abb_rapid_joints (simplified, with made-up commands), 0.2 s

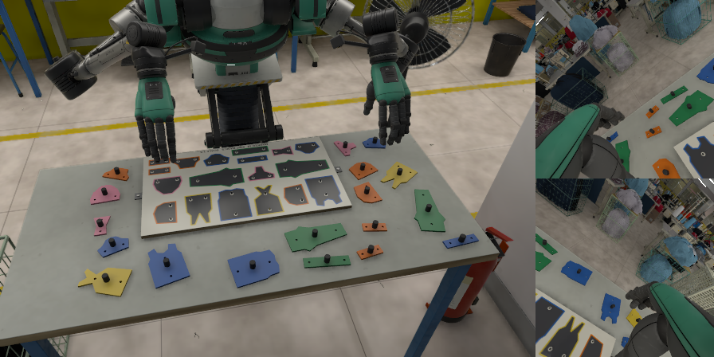R joints 65 54 -36 123 54 -97 47, 509 -209 229, 0 0 -100, 100 0 0, 96, tips 15 -12 123, 20 106 124, 4 95 125, -13 102 122, -28 103 103. L joints 57 52 -24 116 52 -97 35, 534 257 229, 0 0 -100, -100 0 0, 96, tips 15 12 123, 21 -106 124, 4 -106 125, -12 -107 122, -28 -104 102. Torso joints 198. Base. Camera 1261 -135 783, -72 14 -68, 19 98 0
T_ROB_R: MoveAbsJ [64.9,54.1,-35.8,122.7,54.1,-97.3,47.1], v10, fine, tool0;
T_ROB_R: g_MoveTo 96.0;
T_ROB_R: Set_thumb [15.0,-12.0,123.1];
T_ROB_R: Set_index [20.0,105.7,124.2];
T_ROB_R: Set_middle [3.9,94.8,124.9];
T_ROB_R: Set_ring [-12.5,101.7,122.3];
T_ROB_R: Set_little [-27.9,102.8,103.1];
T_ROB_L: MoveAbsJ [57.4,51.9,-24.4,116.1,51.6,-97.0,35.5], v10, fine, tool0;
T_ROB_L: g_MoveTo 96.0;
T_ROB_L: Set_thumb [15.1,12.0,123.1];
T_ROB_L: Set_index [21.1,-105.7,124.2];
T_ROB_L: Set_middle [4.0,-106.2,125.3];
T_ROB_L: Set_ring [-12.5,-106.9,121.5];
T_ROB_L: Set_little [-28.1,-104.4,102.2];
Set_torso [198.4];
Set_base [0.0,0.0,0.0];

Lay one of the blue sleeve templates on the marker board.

T_ROB_R: g_MoveTo 72.4;
T_ROB_R: Set_index [15.0,105.7,124.2];
T_ROB_R: Set_middle [5.9,43.8,81.9];
T_ROB_R: Set_ring [-10.5,38.7,79.3];
T_ROB_R: Set_little [-20.9,41.8,89.1];
Set_base [0.0,-0.1,0.0];
